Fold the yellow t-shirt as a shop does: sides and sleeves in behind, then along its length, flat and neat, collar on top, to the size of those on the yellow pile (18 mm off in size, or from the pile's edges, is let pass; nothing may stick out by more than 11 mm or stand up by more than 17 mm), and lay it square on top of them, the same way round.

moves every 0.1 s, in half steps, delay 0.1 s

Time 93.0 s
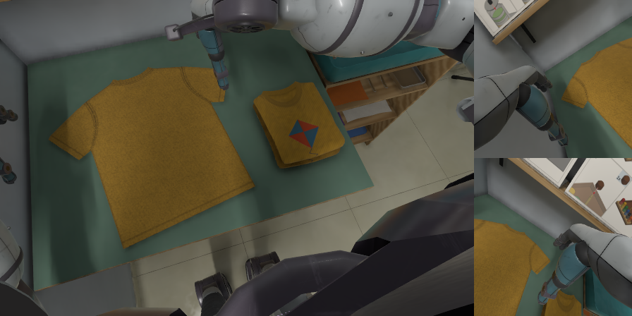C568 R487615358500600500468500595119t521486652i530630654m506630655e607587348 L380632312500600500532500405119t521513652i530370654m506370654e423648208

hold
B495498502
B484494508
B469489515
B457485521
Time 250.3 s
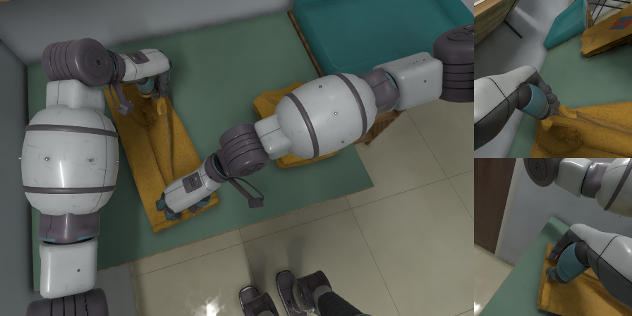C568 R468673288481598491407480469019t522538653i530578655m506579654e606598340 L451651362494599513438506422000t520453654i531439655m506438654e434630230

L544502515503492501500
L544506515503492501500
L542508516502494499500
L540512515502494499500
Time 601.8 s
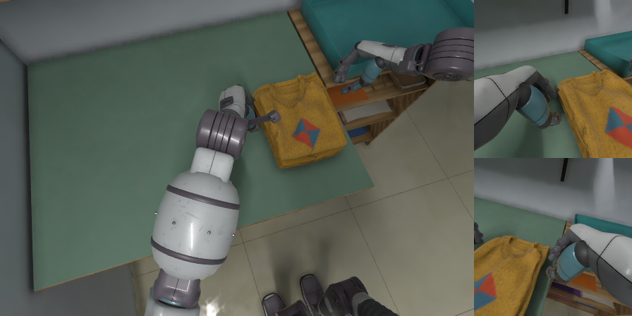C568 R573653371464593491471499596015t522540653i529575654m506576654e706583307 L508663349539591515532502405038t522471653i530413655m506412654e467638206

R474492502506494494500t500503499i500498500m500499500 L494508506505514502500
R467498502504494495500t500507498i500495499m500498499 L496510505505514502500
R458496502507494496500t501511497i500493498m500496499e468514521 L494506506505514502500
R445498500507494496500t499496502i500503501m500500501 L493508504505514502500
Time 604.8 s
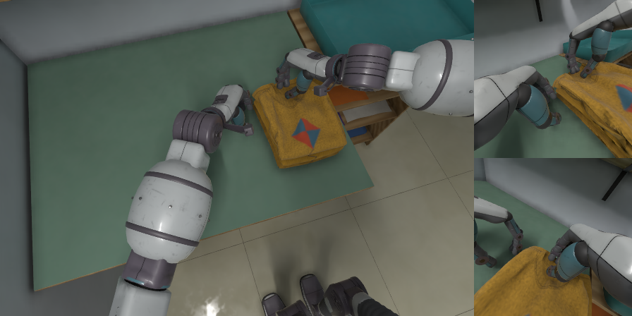C568 R536662373478597502455488588014t521541654i530575655m506575654e672602320 L506672355540591513501514401038t522471653i530413655m506412654e455630211

R500508500 L505500502
R500508500 L505500502i500499500
R499510498t501500500 L505500502
L505500502
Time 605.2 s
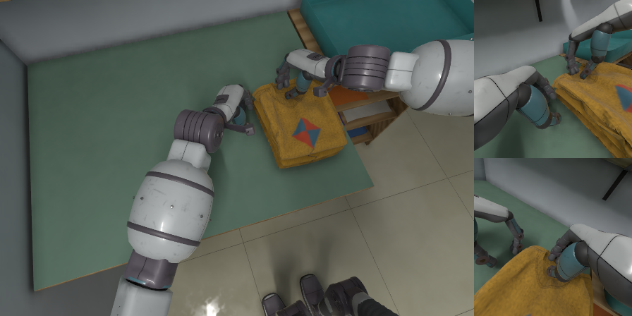C568 R536663373478597502455488588013t520541653i530575655m506575654e672601321 L506672355540591513501514401037t522471653i529414654m506412654e456631212

Rt503499500
hold
Rt504498500 Li501498501
Rt504497501
Rt505496501 Li501497501
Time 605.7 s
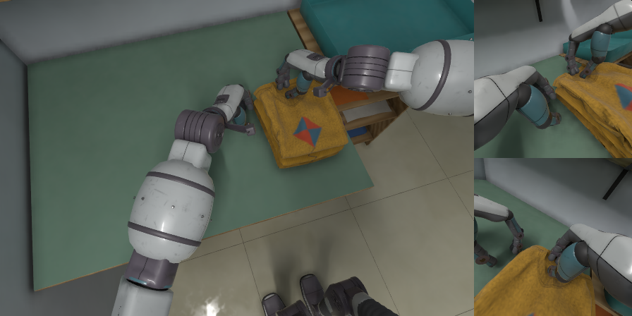C568 R536663373478598502455488588011t520543652i530575655m506575654e672601321 L507672355540591514501514401037t522471653i529414654m506412654e456631212

hold
Rm500501500
Rt503496502
Rt503496502
Rt503495502 Li501496500
R499508498
Li502496501
hold
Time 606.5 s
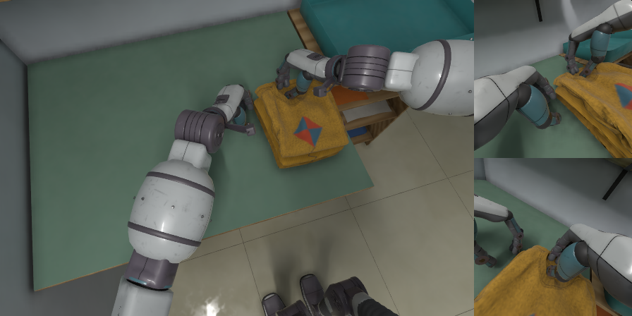C568 R536663373478598502455488588013t522541653i530575655m506576654e672601321 L506672355540591513501514401037t522471653i530413654m506412654e456631212

Rt503495501
Li501496501
hold
hold
hold
Rt503496501
Li501495500
hold
hold
hold
Rt503497501
hold
Li501496501
Rt503498501
hold
hold
hold
Li501496501
Rt504498501
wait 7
Rt504497500
hold
hold
R496508497497498499500
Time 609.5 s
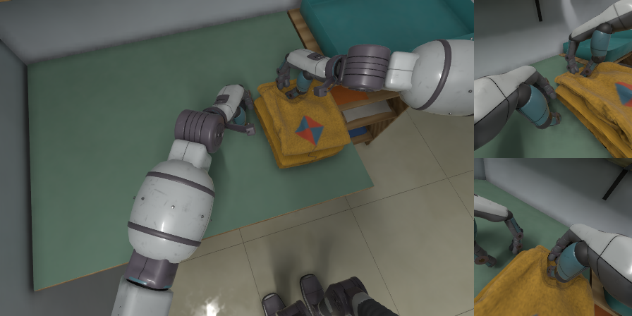C568 R536663373478598502455488588014t522541653i530575655m506576654e672601321 L507672355540591513501514401038t522471653i530413655m506412654e456631212

R496506497495498498500
R495506498493498499500t501500500i500499500m500499500 Li500496501
R495504498493498499500t500504499i500496499m500498499
R495504498495500498500t500506499
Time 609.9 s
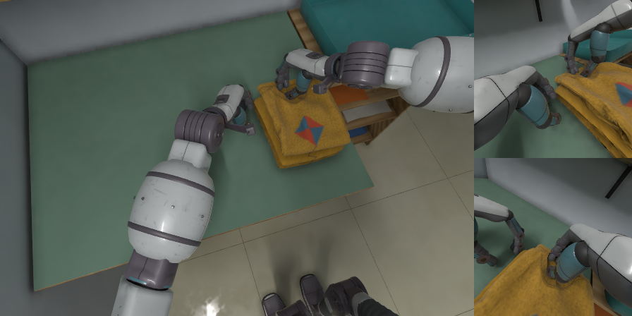C568 R536663373479598497453492588013t522541653i530575654m506575654e671600322 L507672355540591513501514401038t522471653i530413655m506412654e456631212

Rt500505499
R495504498 Li501498500
R495504498t500501500 Li501499500
R495504498t500499500m500500501
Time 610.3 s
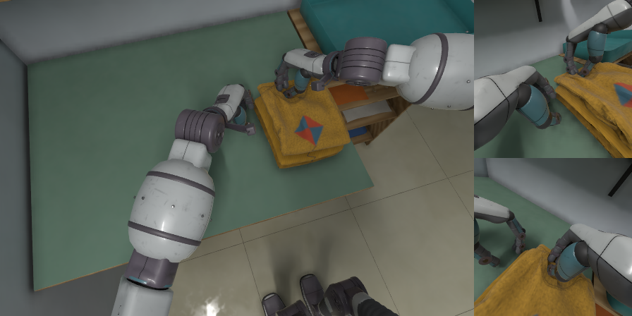C568 R535663372480598496453494588007t522545652i530571654m506573653e670600323 L507672355540591513501514401039t522471653i530411655m506412654e456631212

R495502498i500501500
R494502497t500498501 Li501500499
Rt500498501m500501501
Rt500498501i500501501
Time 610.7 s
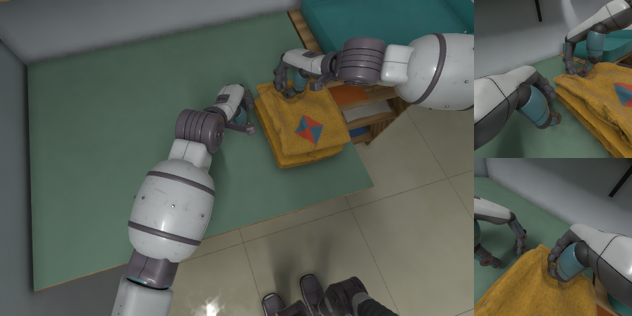C568 R534663372480598496453494588007t521544652i530572654m506573654e669600323 L507672355540591513501514401038t522471653i530411655m506412654e456631212

R499504498 Li501500500
hold
Li500501500
Li500501501
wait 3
R499496498 L500502500
R499488498 L499500498
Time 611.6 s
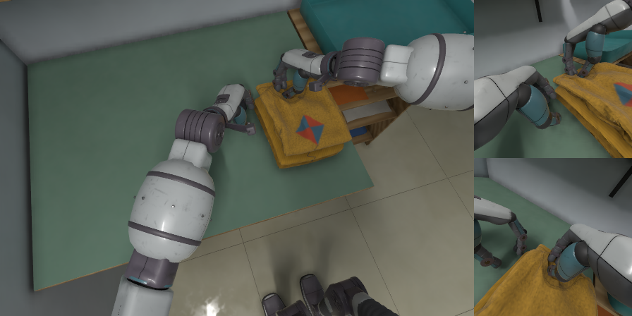C568 R534663372480598496453494588009t521543653i530573654m506573654e669600323 L507672355540591513501514401038t522471653i530413655m506412654e456631212

R500484500 L497500499
R501482502 L495498498
R503482501
R503480501 L495500498
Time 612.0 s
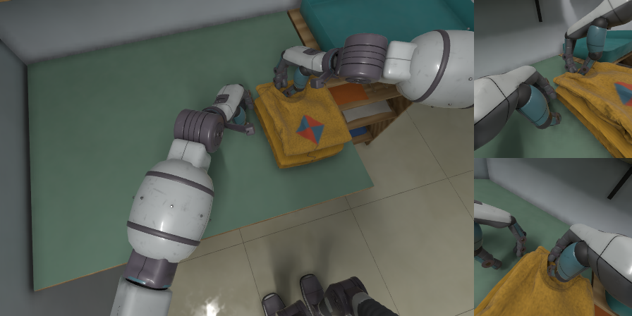C568 R534660372480598496453494588010t521542653i530573654m506573654e670599323 L506672355540591513501514401038t522471653i530413655m506412654e455630212

R503482501 L495500498
R501482502t500498500i500502500m500502500 L495500498
R501484502 L496500497
R503484501i500502500 L496500497
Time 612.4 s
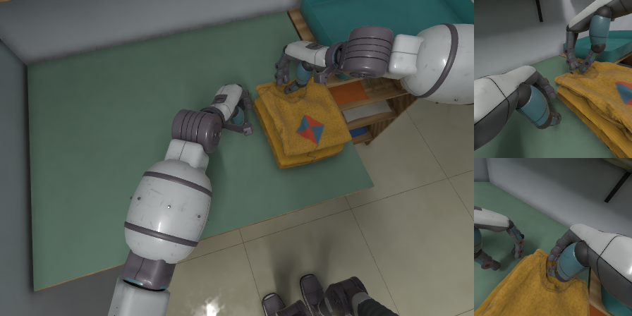C568 R535655372479598496453494588012t521542653i530574654m506574654e671597324 L505671355540591513500514401038t522471653i530413655m506412654e454630211

R502490499
Re500492504
L500500500
hold
